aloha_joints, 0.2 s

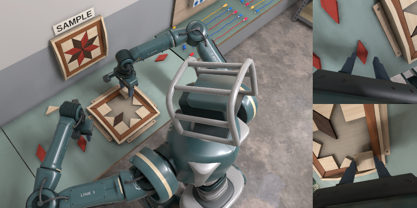R joints 112 12 -108 89 -68 78 -18, 451 -5 52, 0 -1 -100, 100 -1 0, 48. L joints 93 67 -84 120 -84 97 7, 383 280 50, 0 -1 -100, -72 -69 1, 46. Torso joints 253. Base. Camera -122 422 1051, 36 -40 -84, -67 -74 6
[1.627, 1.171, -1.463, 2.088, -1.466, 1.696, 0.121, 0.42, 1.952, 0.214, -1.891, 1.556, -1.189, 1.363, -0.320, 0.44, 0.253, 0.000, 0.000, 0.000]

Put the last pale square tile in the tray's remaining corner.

[1.610, 1.189, -1.471, 2.086, -1.494, 1.678, 0.117, 0.42, 1.933, 0.190, -1.895, 1.544, -1.201, 1.347, -0.321, 0.36, 0.253, 0.000, 0.000, 0.000]
